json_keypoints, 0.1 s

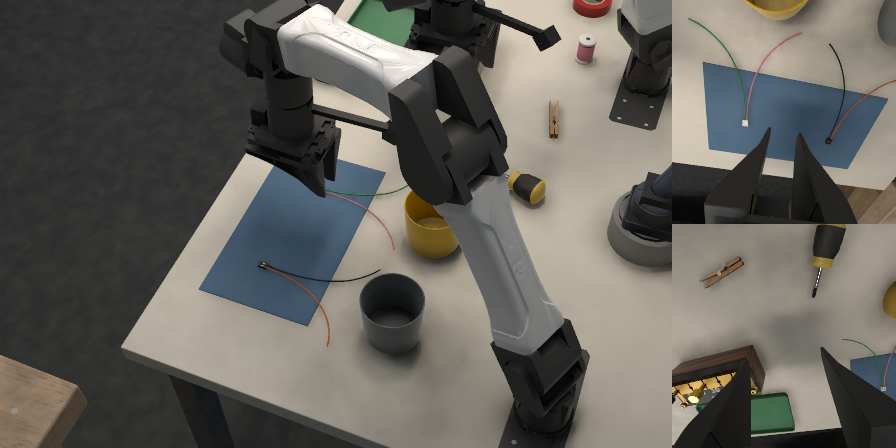R 269 -93 921, -1 -2 -100, 1 100 -3, 75. L 405 136 897, 4 1 -100, 1 100 1, 28. Camera 48 822 1787, 28 -55 -79, -92 -39 -5
{"right": {"points": [270.2, -90.2, 1040.9, 268.6, -140.7, 922.1, 269.5, -45.8, 919.7]}, "left": {"points": [400.7, 135.3, 1016.6, 405.6, 160.1, 896.8, 405.2, 112.3, 896.5]}}

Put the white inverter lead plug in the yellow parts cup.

{"right": {"points": [269.9, -90.3, 1040.9, 268.6, -140.7, 922.1, 269.6, -45.8, 919.7]}, "left": {"points": [412.4, 121.5, 1009.7, 418.0, 145.8, 890.0, 417.6, 98.0, 889.8]}}
